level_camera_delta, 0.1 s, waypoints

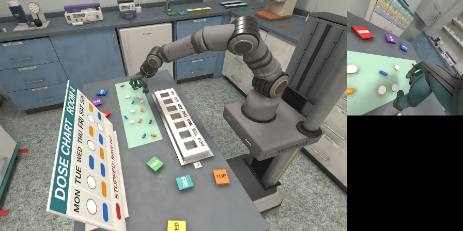R -169 496 720, 0 100 0, -85 0 53, 23, tips 13 15 91, 14 63 91, 5 36 62. Base. Camera 536, -2 67 74, 100 2 0

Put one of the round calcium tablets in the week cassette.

R500528501500500500494t501504500i501496500m500500500 B500500500
